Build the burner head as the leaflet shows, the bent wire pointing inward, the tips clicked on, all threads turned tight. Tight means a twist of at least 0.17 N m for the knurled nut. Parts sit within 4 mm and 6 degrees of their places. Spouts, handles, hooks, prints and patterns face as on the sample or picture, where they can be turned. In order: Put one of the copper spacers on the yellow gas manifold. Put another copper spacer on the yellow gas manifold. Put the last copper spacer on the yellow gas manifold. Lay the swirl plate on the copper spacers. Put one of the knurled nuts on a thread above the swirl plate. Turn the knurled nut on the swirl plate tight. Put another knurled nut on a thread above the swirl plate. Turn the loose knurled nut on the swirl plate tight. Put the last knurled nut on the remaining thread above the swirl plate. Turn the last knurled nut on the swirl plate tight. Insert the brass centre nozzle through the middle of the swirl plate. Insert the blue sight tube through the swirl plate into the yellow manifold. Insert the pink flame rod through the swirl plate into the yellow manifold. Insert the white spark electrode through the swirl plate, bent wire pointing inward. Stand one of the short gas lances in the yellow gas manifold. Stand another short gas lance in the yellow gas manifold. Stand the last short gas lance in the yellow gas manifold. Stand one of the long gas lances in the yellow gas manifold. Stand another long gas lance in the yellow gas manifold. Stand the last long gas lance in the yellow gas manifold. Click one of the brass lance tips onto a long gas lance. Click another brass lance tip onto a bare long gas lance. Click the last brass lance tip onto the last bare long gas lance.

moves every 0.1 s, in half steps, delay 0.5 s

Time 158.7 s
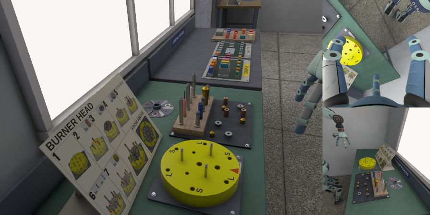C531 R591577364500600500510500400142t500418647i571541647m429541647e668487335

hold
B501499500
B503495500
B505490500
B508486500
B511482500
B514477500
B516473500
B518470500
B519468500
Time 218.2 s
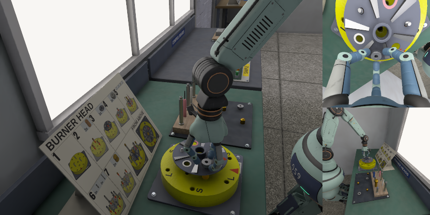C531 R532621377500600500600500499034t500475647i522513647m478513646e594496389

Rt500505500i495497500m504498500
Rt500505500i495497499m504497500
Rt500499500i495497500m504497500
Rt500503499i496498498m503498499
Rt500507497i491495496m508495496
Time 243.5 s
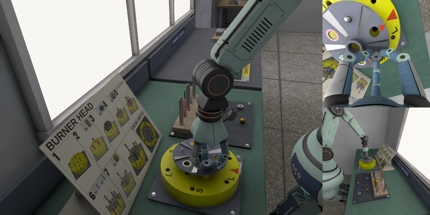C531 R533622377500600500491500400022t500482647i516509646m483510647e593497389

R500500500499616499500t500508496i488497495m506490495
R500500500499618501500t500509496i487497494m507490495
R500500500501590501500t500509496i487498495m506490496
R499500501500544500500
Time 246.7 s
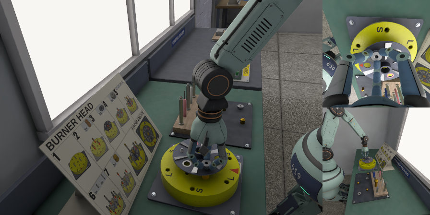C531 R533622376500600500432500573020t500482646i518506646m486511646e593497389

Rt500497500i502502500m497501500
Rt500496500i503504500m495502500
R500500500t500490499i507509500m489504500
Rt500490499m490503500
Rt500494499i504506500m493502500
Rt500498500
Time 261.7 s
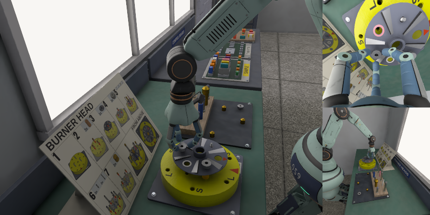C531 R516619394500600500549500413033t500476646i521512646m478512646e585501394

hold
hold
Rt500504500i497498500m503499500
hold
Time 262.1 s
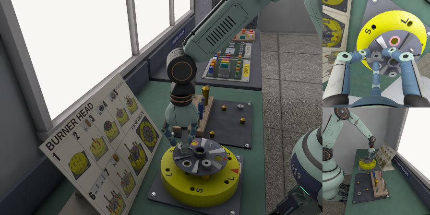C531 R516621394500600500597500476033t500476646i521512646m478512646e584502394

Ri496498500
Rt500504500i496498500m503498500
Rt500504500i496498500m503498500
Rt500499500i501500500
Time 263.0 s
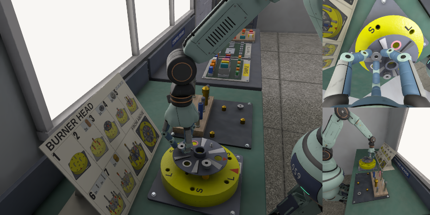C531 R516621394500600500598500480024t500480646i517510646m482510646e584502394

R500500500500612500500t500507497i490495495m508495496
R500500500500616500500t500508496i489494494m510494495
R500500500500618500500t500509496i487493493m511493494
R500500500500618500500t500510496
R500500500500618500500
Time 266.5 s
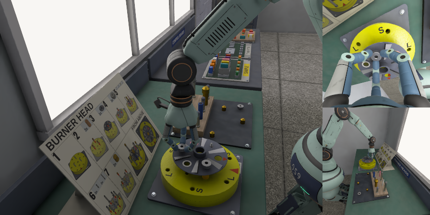C531 R516621394500600500595500532024t500480646i516510646m482510646e584502394

Rt500498500i502501500
R500498500500492500500m499501500
R500492500501450501500
R500486500501406501500i501500500
R500490500501388499500
R500496500501382499500
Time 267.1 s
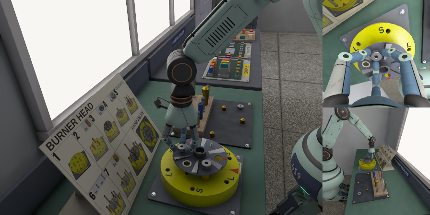C531 R516621394500600500595500532031t500477646i520512646m479511646e584502394

R500500500500380500500
R500500500500382500500
R501500501501384499500
R500500500501384499500
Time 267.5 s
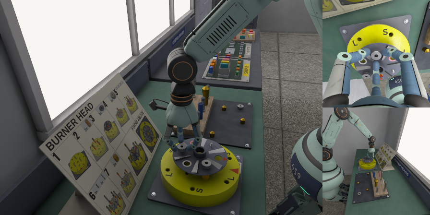C531 R516619394500600500570500571033t500475646i521512646m478512646e585501394

R500500500499382499500
R500500500499382499500
R500500500500384500500
R500500500500382500500
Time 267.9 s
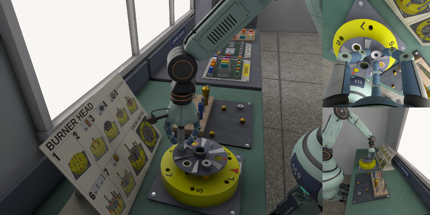C531 R516619394500600500489500599034t500475646i521512646m478512646e585501394

R500500500500380500500
R500500500501380499500
R500500500503380500500
R500500500500382500500
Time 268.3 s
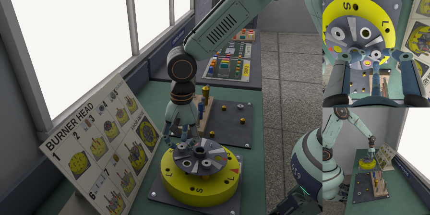C531 R516619394500600500416500555034t500475646i521512646m478512646e585501394

R500500500500382500500
R500500500500384500500
R500500500501380499500
R500500500501382499500
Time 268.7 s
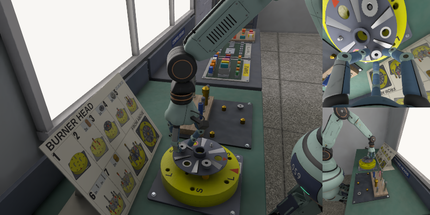C531 R516619394500600500405500470034t500475646i521512646m478512646e585501394

R500500500500384500500
R500500500500384500500
R500502500500380500500
R500506500500380500500
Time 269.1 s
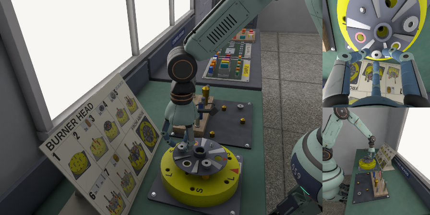C531 R516619394500600500464500407034t500475646i521512646m478512646e585501394

R500508500500382500500
R500510500500388500500
R500508500500432500500
R500502500501476501500
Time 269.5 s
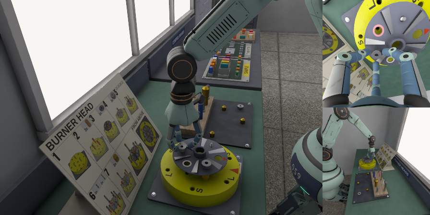C531 R516619394500600500549500413034t500475646i521512646m478512646e585502394

R500500500
hold
Rt500504500i496498500m504498500
hold
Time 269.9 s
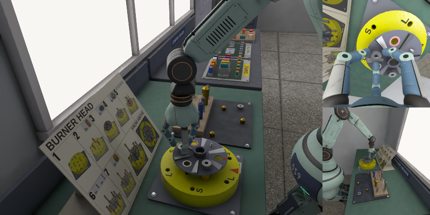C531 R516621394500600500597500476034t500475646i521512646m478512646e584502394

Rt500504500i496498500
Rt500504500i496498500m504498500
Rt500504500i496498500m504498500
Rt500499500i500499500m501500500
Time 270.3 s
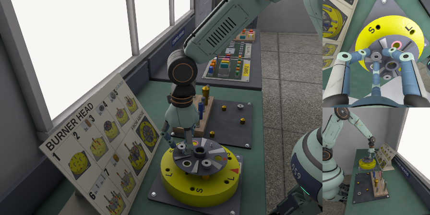C531 R516621394500600500598500481033t500476646i521512646m479512646e584502394

Rt500503498i495497497m505497497
Rt500508496i490494494m510494494
R500500500500508500500t500511495i486492493m514492493
R500500500500550500500m513493494
R500500500500594500500
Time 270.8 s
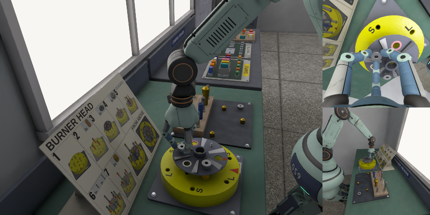C531 R516621394500600500598500480025t500480646i517510647m482510647e584502394

R500498500500612500500t500509496
R500500500499616501500
R500500500499618501500
R500498500500616500500
R499500501499616499500
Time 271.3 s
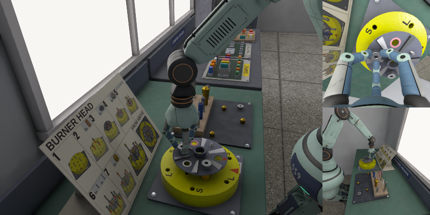C531 R516621394500600500584500446022t500481646i516509646m483510646e584502394

R499500501499616501500
R500500500500616500500
R500500500500618500500
R499500501500618500500
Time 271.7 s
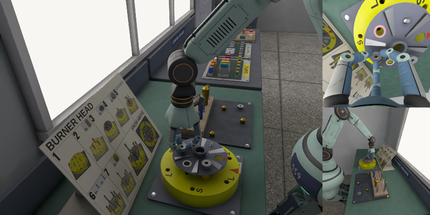C531 R516621394500600500512500401022t500481646i516509646m483510646e584502394

R499500501499620501500i486494493m511492494
R500500500499618501500
R500500500500618500500
R499500501500620500500
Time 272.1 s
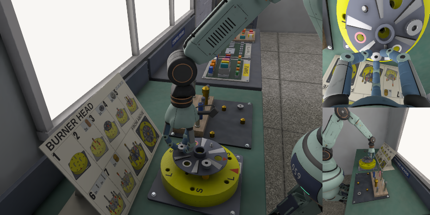C531 R516622394500600500432500427022t500481646i516509646m484510646e584502394

R500500503500620500500
R501500501500618500500
R501500501500618500500
R501500501499620501500
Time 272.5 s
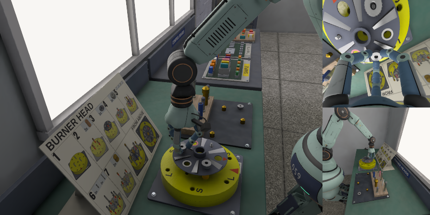C531 R516622394500600500400500506022t500481646i516509646m483509646e584502394

R501500501499620501500
R500500500500620500500
R500500500500618500500
R500500500500618500500
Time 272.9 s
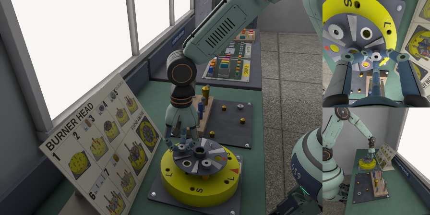C531 R516622394500600500442500581022t500481646i516509646m483509646e584502394

R500500500500618500500
R500500500500618500500
R500500500500610500500
R500500500500568500500
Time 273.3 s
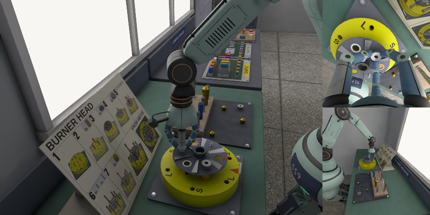C531 R516622394500600500527500596022t500481646i516509646m483509646e584502394

hold
hold
hold
R500498500500500500500t500505498i493497497m506496497
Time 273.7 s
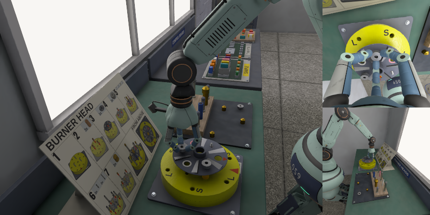C531 R516622394500600500591500542022t500481646i516509646m483509646e584502394

Rt500499500i500499500m501500500
R500500500t500498500i502501500m498501500
Rt500496500i503502500m497502500
R500500500
hold
Ri502501500m499501500
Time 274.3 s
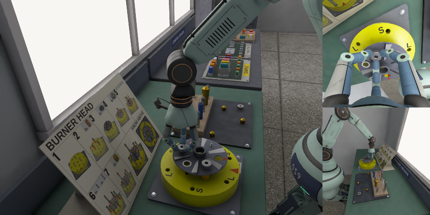C531 R516622394500600500595500532025t500479646i517510646m482510646e584502394

Rt500499500i502501500m499501500
R500496500500474500500i502501500
R500488500500426500500
R500488500500394500500
R500494500500382500500
R500498500500382500500
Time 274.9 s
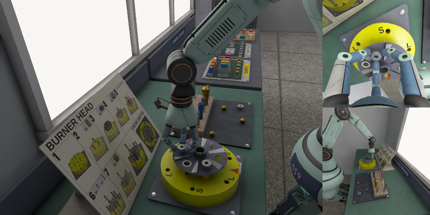C531 R516622394500600500595500532031t500476646i520512646m479512646e584502394

R500498500500382500500
R500500500500382500500
R500500500500384500500
R500500500500382500500
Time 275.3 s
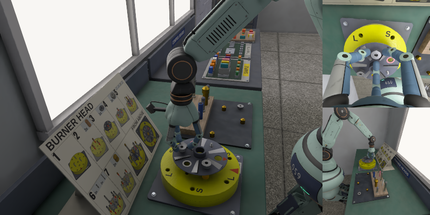C531 R516620394500600500553500585033t500476646i521512646m479512646e585502394

R500500500500380500500
R500500500501380499500
R500500500501382499500
R500500500500382500500
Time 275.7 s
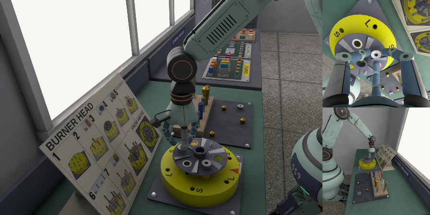C531 R516620394500600500458500591033t500476646i521512646m479512646e585502394

R500500500500380500500
R500500500500382500500
R500500500500382500500
R500500500500384500500
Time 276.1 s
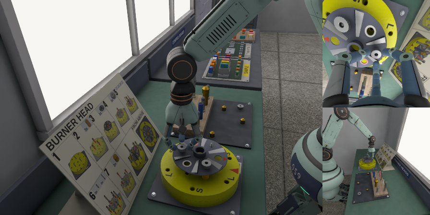C531 R516620394500600500406500535033t500476646i521512646m479512646e585502394

R500500500501382499500
R500500500501382499500
R500500500500382500500
R500500500500382500500
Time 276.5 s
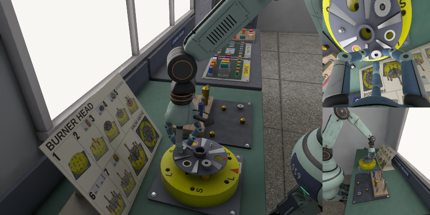C531 R516620394500600500414500449033t500476646i521512646m479512646e585501394

R500500500500384500500
R500502500500382500500
R500504500500382500500
R500508500501382501500
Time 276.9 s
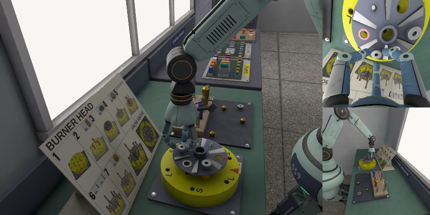C531 R516620394500600500486500401033t500476646i521512646m479512646e585502394

R500510500501382501500
R500508500500408500500
R500504500500458500500
hold
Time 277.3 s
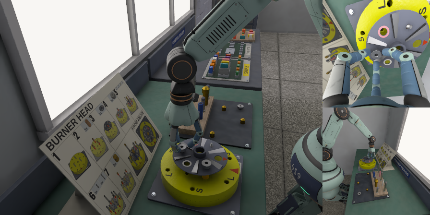C531 R516620394500600500567500426033t500476646i521512646m479512646e584502394

hold
R500500500500500500500t500503500i496498500m504498500
hold
hold
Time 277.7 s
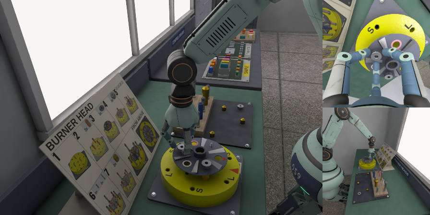C531 R516622394500600500598500480033t500476646i521512646m479512646e584502394

Rt500503501i496498500m504498500
Rt500503501i496498500m499500500
Rt500504500i501500500m499500500
Rt500501499i498498499m503498499
Rt500505497i493496496m509495496
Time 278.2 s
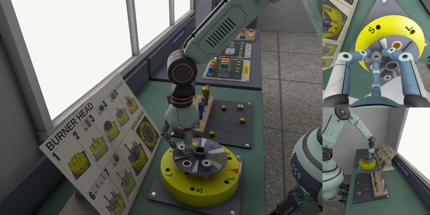C531 R516622394500600500598500480027t500478646i518511646m481511646e584502394

R500500500500508500500i491495496m510495496
R500500500500550500500t500507497i490494495m510495496
R500500500500592500500
R500500500500614500500t500507497i489494495m510494495
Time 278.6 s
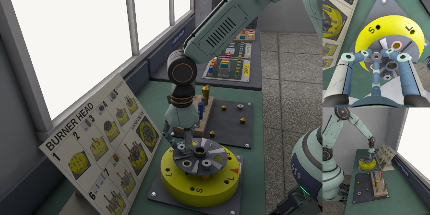C531 R516621394500600500598500480025t500481647i518510647m481511647e584502394

R500500500500620500500t500508496i487494494m511493494
R500500500500618500500t500509496i486493493m512492494
R500500500499616501500t500510496m513492494
R500500500499618501500
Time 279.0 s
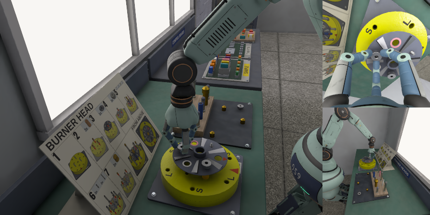C531 R516622394500600500585500448022t500481646i517509646m483510646e584502394

R500500500500618500500
R500500500499616499500
R500500500500618500500
R499500501500618500500
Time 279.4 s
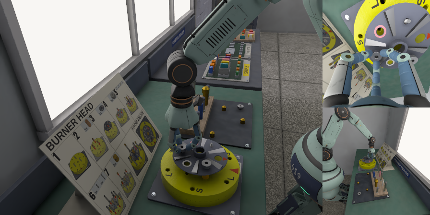C531 R516622394500600500513500401022t500481646i516509646m484510646e584502394

R500500500499618501500
R500500500499618501500
R499500501500618500500
R499500501500618500500
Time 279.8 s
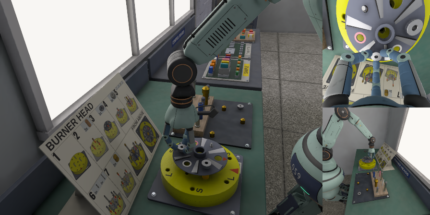C531 R516622394500600500432500427022t500482646i517509646m484510646e584502394

R500500500499620501500
R500500500499620501500
R499500501500618500500
R499500501500618500500
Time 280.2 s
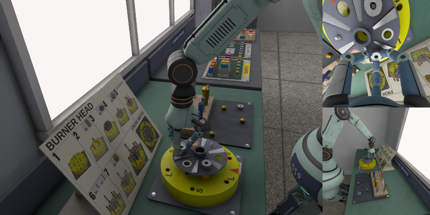C531 R516622394500600500400500506022t500481646i517509646m484510646e584502394

R500500500500618500500
R500500500499616501500
R500500500499618501500
R500500500500620500500
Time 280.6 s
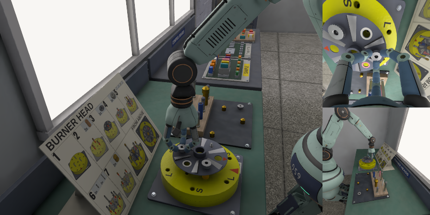C531 R516622394500600500442500582022t500481646i517509646m484509646e583502394

R500500500500618500500
R500500500500616500500
R501500501500610500500
R500500500500570500500
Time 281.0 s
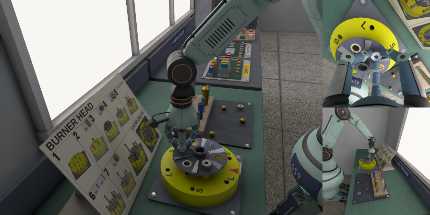C531 R516622394500600500527501596022t500481646i516509646m484509646e584502394

R500500500500526500500
hold
hold
Rt501507497i489495495m509494495
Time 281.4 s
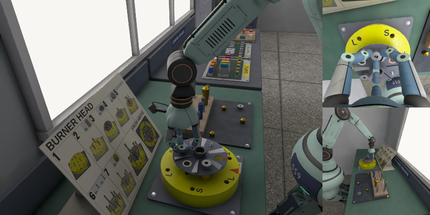C531 R516622394500600500593500536022t500481646i516509646m484509646e583502394

Rt500502499i496498499m503498499
Rt500499500i501500500m499501500
Rt500497500i503502500m497502500
Rt500496500i504502500m497502500
hold
Rm498501500
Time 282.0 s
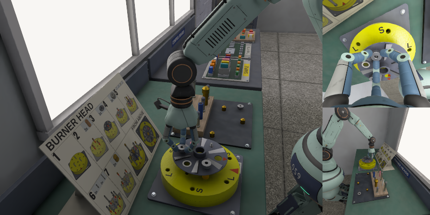C531 R516622394500600500595500532024t500480646i517509647m483510647e583502394

Rt500499500i501501500m498501500
R500498500500492500500t500499500
R500492500500452500500
R500486500501408501500
R500490500501388501500
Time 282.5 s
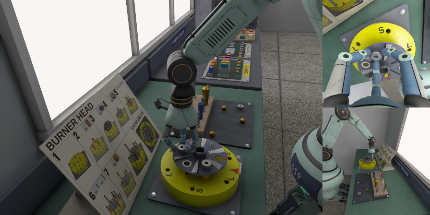C531 R516622394500600500595500532031t500476646i521511647m480512647e583502394

R500496500501380499500
R499500501501382499500
R500500500500382500500
R500500500500382500500
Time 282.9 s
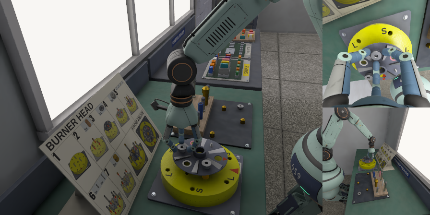C531 R516620394500600500578500563033t500476646i521512646m478512647e584502394

R500500500500382500500
R500500500501384499500
R500500500501382499500
R500500500500382500500
